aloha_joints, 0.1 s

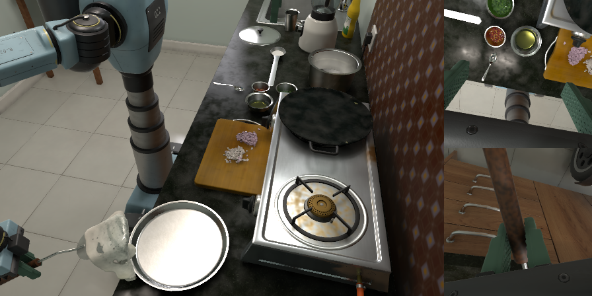R joints 81 129 -114 84 118 -58 -87, 37 -694 52, 24 13 -96, -49 87 0, 17. L joints 117 25 -96 86 114 -97 61, 457 104 358, 0 0 -100, 0 -100 0, 110. Torso joints 280. Camera 529 -942 774, -16 70 -70, 97 23 0
[2.050, 0.436, -1.679, 1.499, 1.997, -1.699, 1.068, 1.00, 1.412, 2.255, -1.985, 1.472, 2.062, -1.011, -1.524, 0.15, 0.280]

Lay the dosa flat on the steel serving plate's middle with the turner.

[2.051, 0.436, -1.678, 1.499, 1.998, -1.699, 1.068, 1.00, 1.302, 2.208, -1.939, 1.585, 1.960, -0.936, -1.341, 0.00, 0.280]
